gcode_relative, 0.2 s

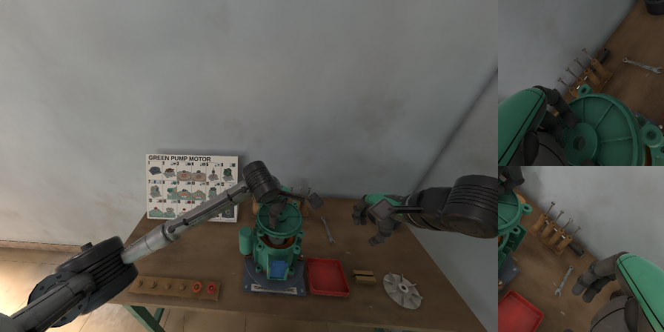R 400 -238 318, 1 -1 -100, 99 13 0, 39, tips 15 20 124, 24 74 126, 6 73 125, -10 40 66, -21 39 59. L 457 -36 273, -3 -2 -100, -94 35 2, 25, tips 17 -20 108, 16 -75 108, 6 -45 62, -10 -43 56, -22 -42 51. Base. Camera 99 10 691, 82 9 -57, 11 -99 0

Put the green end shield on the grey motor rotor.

T1 G91 G1 X0.0 Y0.0 Z0.0 A0.0 B0.0 C0.0 S38.9
T2 G91 G1 X0.4 Y1.0 Z-4.8 A0.0 B0.0 C0.0 S10.3
